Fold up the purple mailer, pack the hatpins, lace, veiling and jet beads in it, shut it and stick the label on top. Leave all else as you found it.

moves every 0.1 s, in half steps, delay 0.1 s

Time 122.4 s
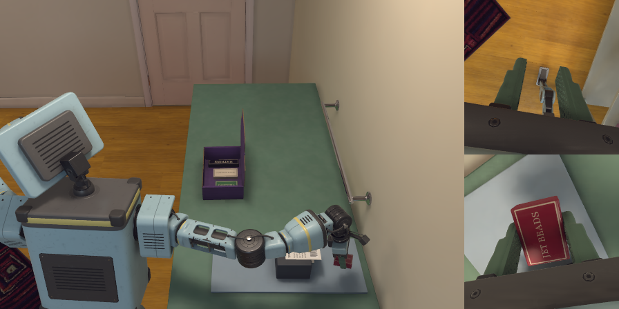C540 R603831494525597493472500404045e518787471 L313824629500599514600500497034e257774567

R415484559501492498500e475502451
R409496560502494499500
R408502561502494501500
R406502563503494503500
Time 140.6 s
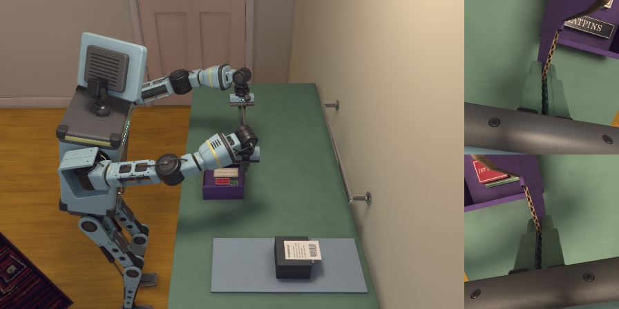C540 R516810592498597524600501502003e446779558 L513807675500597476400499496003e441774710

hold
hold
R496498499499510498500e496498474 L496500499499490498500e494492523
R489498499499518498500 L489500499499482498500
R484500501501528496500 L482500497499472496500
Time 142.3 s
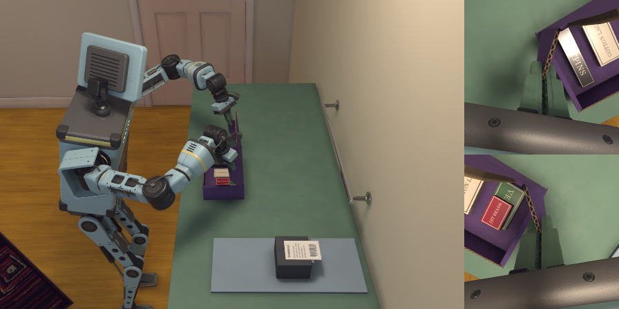C540 R503811595531594517567491426003e438783530 L501808671533593485438510422003e429768735

R484504511507536489500 L481508487494464493500
R485506513508536491500 L483508486494464493500
R485506513508536491500 L483510486492464494500
R485506513508536491500 L485510486491464492500e497488497
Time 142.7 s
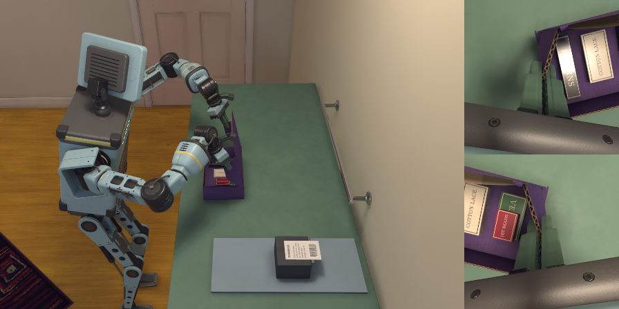C540 R499812597541590511544491411003e437783528 L497809669543590492462510408003e427766737

R485506513510536491500e500496500 L485510486491466492500e500486492
R487508512510536491500 L487510485490466495500
R488506514510534491500 L487510485489466493500
R485508513511532488500 L483514486491468490500
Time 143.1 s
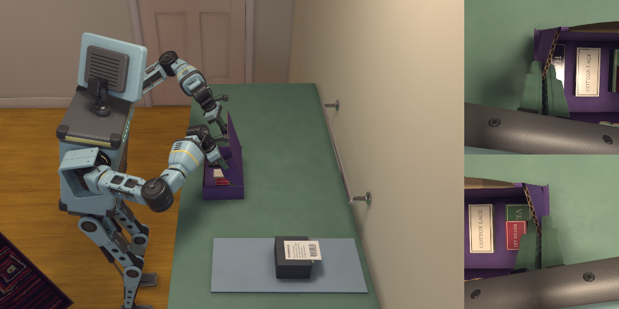C540 R496814600550586505518495402003e437783528 L494811666551586498488505401003e427764736

R483512511512530484500 L482518489490470486500
R478518511512526478500 L478522490490474480500
R476522509511522474500 L474528491491478476500
R474528504507512469500 L471534494496488472500e502504499
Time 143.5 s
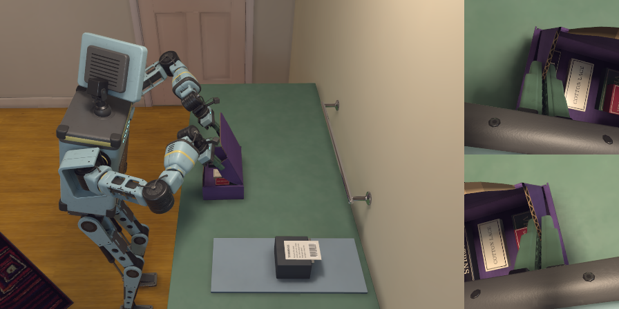C540 R492817602563578500497503400003e438785529 L490814664564577504509498400003e428763734

R473532500504504465500 L470538496499496469500
R472536498502500464500 L470540498501500468500
R477538499500500465500 L475542501503500468500
R482536497496498464500e496532495 L480542504505504467500
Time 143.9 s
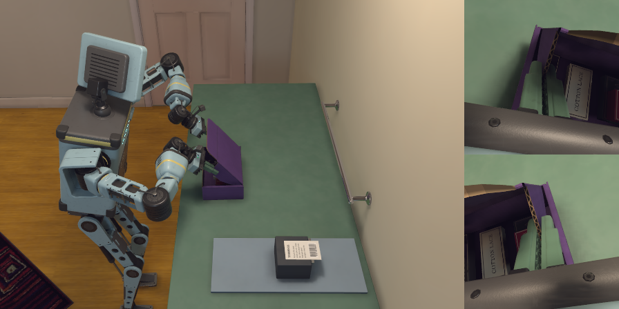C540 R486824602581559500495507400003e436792526 L484820663582558505511494401003e429765734

R486534496492494467500e496528495 L483540505508508471500
R490528495491494476500e496522495 L489532505510508478500
R493520496492494481500 L492524502508506485500
R497508497 L496512501
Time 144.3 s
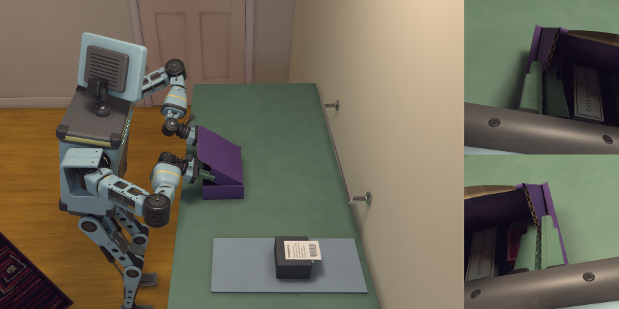C540 R483831601592539502501503400003e435798524 L481827663592538504505498400003e433772732

hold
hold
L500500500500500500500
hold
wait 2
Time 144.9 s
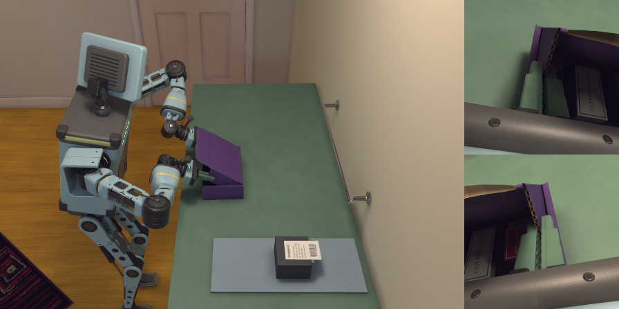C540 R482831601593537503502502400003e435799524 L480828663593536504504499400003e433774731

L500500500
hold
hold
hold
L500500500500500500510
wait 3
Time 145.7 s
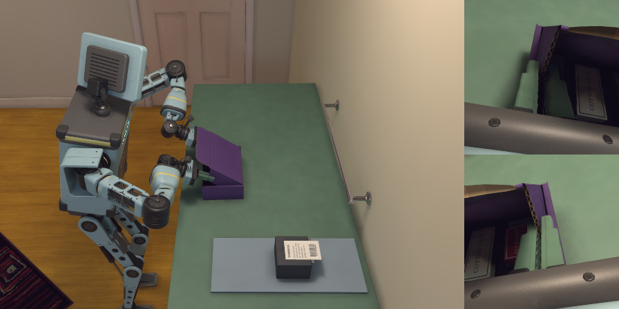C540 R482831601592538503502502400003e435799524 L480828663593536504505499400013e433774731

hold
L492498500
L479494500499502502500
L466488500499502504500
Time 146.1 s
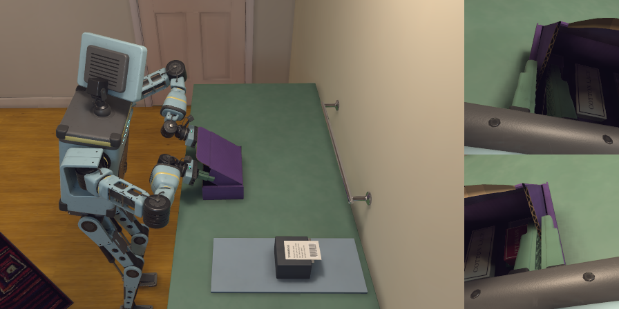C540 R482831601592538502502501400003e435799524 L480828663593536504504499400013e433774731

L458484498500500506500
L465486510500500513500e483476513
L483492528500500521500e468474539
L495496541501500525500
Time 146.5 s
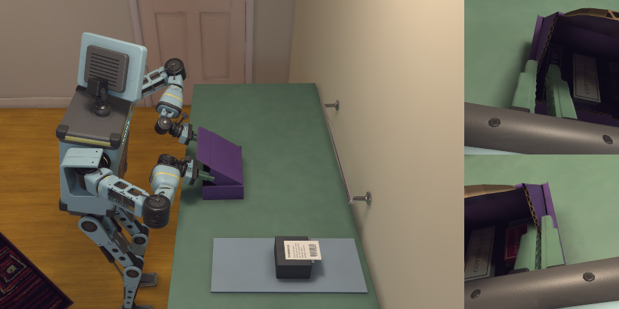C540 R482831601592538502502501400003e435799524 L472825664591542503504499400013e431771733

L496498543499500525509
L500482544499502519500
R500500500 L507466544498502509516
L509454539500500506500
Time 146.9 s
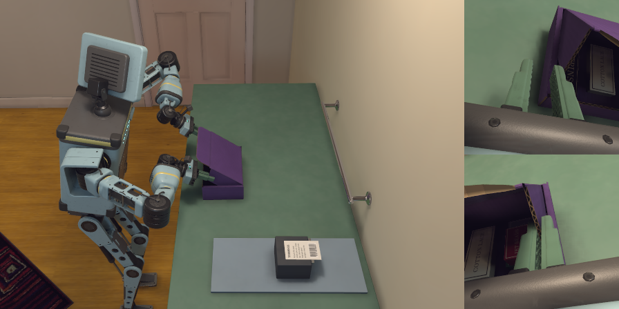C540 R482831601592538502502501400003e435799524 L472823673583556503503500400022e421768746

L508446527500500513521e455470526
L505438511498500521500e464460511
L499434496497500526527e475456495
L495430489498500530500
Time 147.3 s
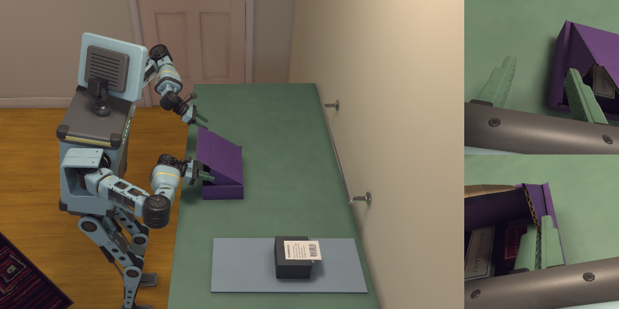C540 R482831601592538502502501400003e435799524 L473812680577564502503500400056e412762752

L492432488499500532508
L496448464498500528500
L501478427498500521500
L504498401501498516500e555464411
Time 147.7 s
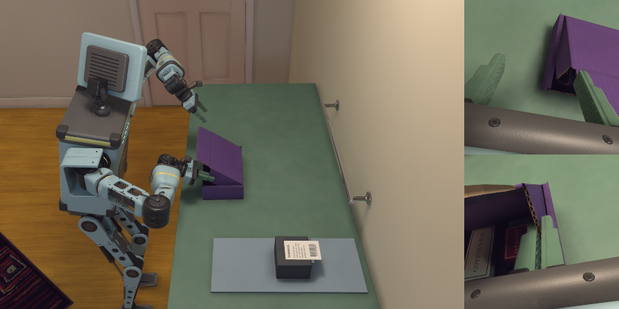C540 R482831601592538502502501400003e435799524 L472798676561579502503500400078e411754748

L506502394500498515500e552466401
L504500394500500513500e546476403
L505502396500500513503e544488403
L505502396500500515500e540494403
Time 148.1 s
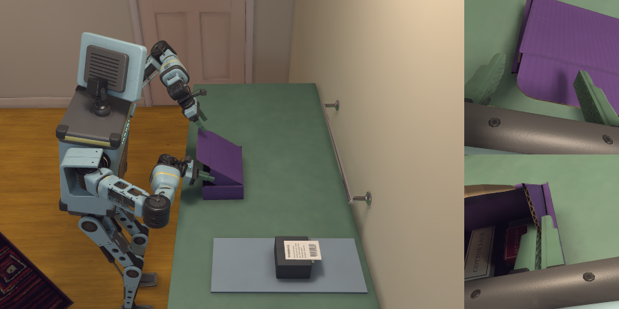C540 R482831601592538502502501400003e435799524 L472798653552586502504500400078e422747728

L505500396498500515500e533498400
L500504423499500511500
R500500500499500498510 L494512464
L491514497
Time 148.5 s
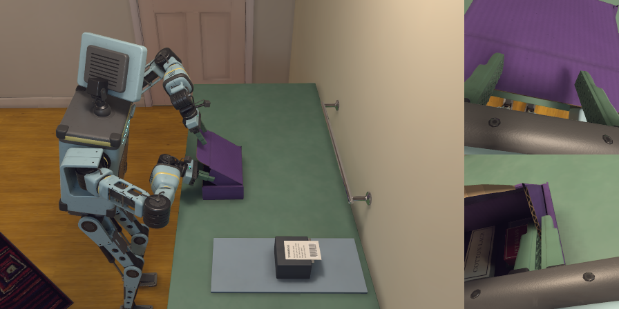C540 R482831601592538502502501400003e435799524 L472799633542591502504501400081e429746708

L493508504
R492496500
R479490498 L499502498
R466486498502500506500 L498504499
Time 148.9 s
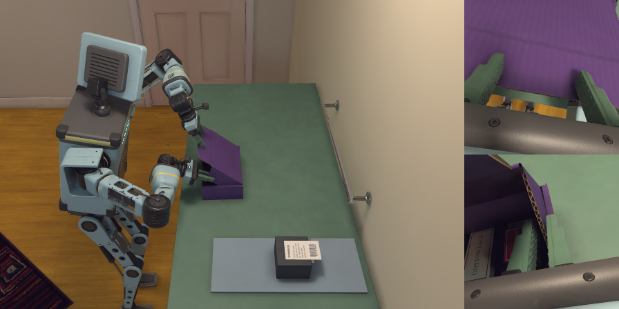C540 R482831601593537502502501400013e435799524 L471801632542591502504500400081e429747707

R458484498500500515500
R467486487496498520500
R487492470492492521500e475470459 L500502500
R502498458492490521500e460470443
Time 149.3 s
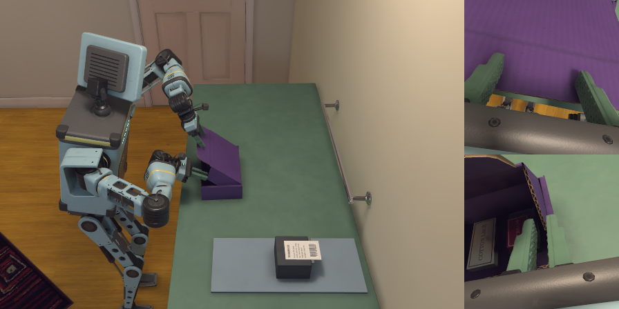C540 R474828600589545502503500400013e434797522 L470801632542591502504500400081e429747707

R505500453492488521500e454474443
R508494462491488511500 L494504500
R514496477489488499500 L488516501
R519492488490486488500 L484520501499500502500
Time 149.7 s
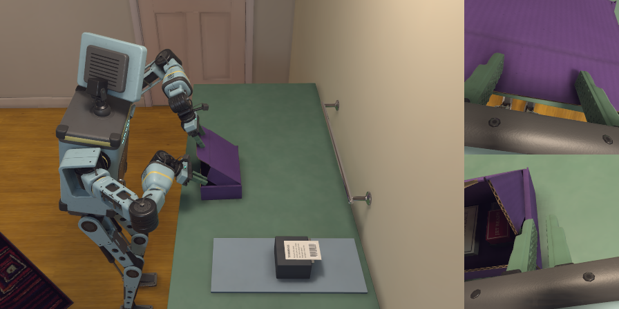C540 R475827591582557506511495401013e426792511 L470802632542591502504500400081e429747707

R520492490490486486500 L481522499
R523490487488484487500 L479528498501500504500
R532484482481480487500 L472536498503498503500
R538484480477478494500 L470544498503496503500e503502491
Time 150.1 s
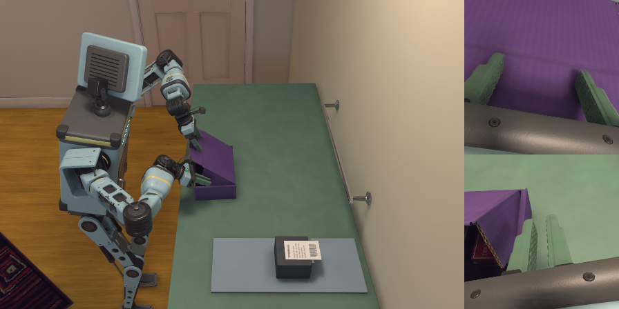C540 R479825589586551511521485403013e421792507 L466807632541591502504500400081e430748708

R539484482478476502487 L470546498503494503500
R542492502477476507500 L473548500502492506500
R548508529476476509500 L477550499502490506500
R555520551474474510500e547476546 L479550500502488506500
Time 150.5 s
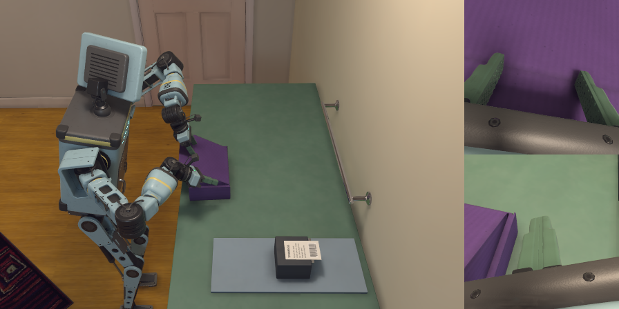C540 R488823586583552517537470412000e417788504 L460816632539592505508502400081e431750705

R556522554473474508500 L479550498502488506500
R553522553473476508500 L480550497501486504500
R551522552474476510500 L482552497501484502500
R553522551476474509500 L487544498501486502500
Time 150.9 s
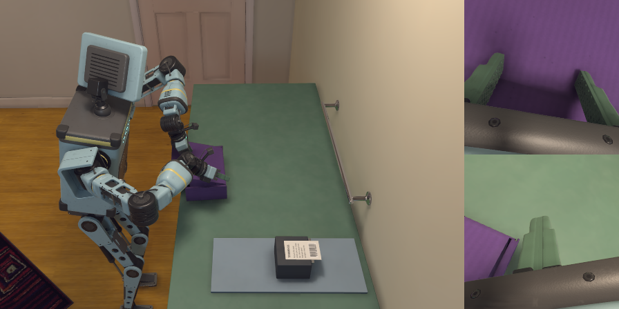C540 R500827597576562521555457428000e428784515 L456827631535593509517503402081e434753701

R555522551476474509500 L491534498499490504500e505508482
R553522551474474510500 L496520499499494502500e503506489
R551520552473474508500 Le501502496
R553520551473476508500
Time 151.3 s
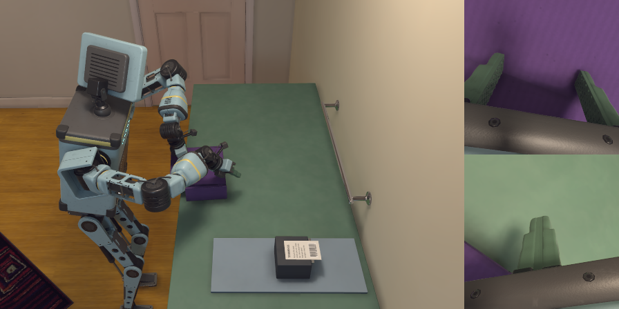C540 R511832607566571522570450449000e437781529 L454834631533594512525503403080e435755698

R552522549474476510500
R550522548476474509500
R548526548475474507500
R529534548473476508500
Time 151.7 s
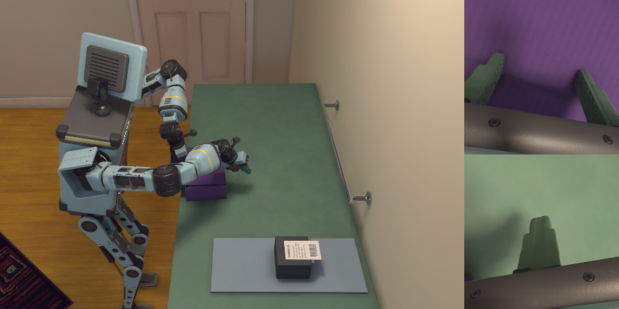C540 R523837618557580519581448473000e444781547 L454834631533594511525503403081e435755698

R507544550473474508500e512518582
R490548536477478507500e506516557
R482544518485484505500e504512526
R484532503490492503500
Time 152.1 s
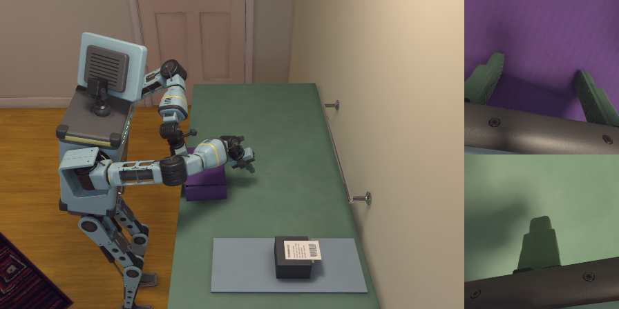C540 R525845628549586514587451498000e447785564 L454834631533594511525503403081e435755698

R491514498
hold
hold
R498500501
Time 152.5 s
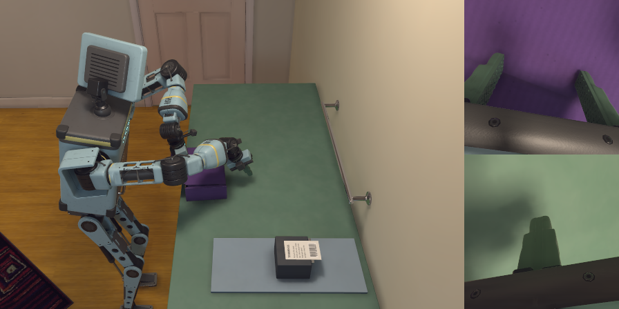C540 R523849628548587512588452503000e447786565 L454834631533594511525503403081e435755698

R485500500500498500500
R470498503
R451498504500496500500
R439498506500494500500
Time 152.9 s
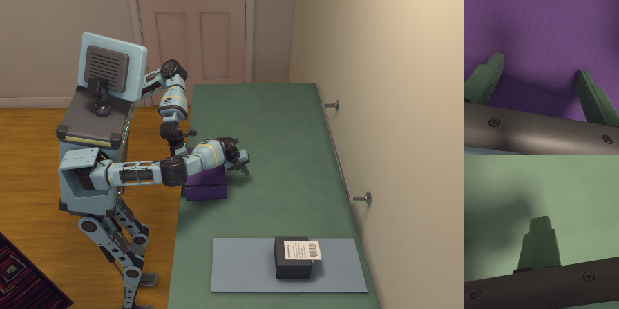C540 R519849629547587512588452504000e447785563 L454834631533594511525503403081e435755698

R433500505500494500500
R435504505500496500500
R453510504500496500500e495490485
R473516502e498496494 L498500499
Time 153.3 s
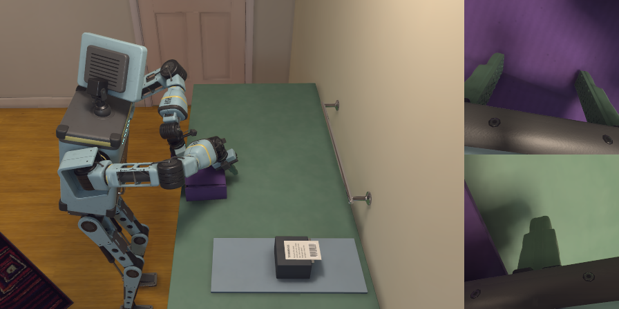C540 R505850630547587514587451507000e446782556 L454834631533594511525503403081e435755698

R490514501 L491494498500502500500
L479490498500506500500
L462490497498510501500
L444496496498516501500
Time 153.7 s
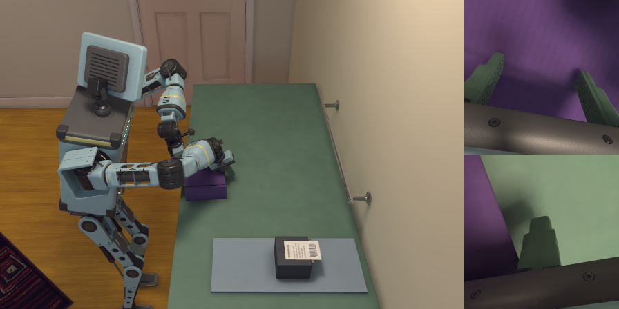C540 R503852630547587514587452508000e446782555 L451833631533594510523503403081e435754698

L436500496496518499500
L438502494496516499500
L457510496498512501500
L477516499
